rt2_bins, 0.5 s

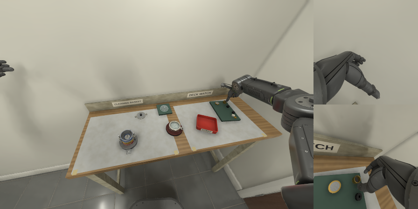R 664 -508 52, 0 0 -100, 77 -64 0, 20, tips 13 17 104, 13 61 105, 5 37 63, -8 34 56, -18 33 50. L 500 501 367, 79 -58 -22, -58 -81 3, 81, tips 13 10 103, 18 -89 104, 3 -90 105, -11 -90 102, -24 -88 86. Base. Camera 135 -2 519, 72 -2 -69, -3 -100 0

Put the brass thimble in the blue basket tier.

0 129 131 114 128 128 128 191 128 128 128 128 128 128 128 128 128 128 128 128 128 128 128 128 128 128 128 128 128 0 128 128 128 128 128 128 128 128 128 128 128 128 128 128 128 128 128 128
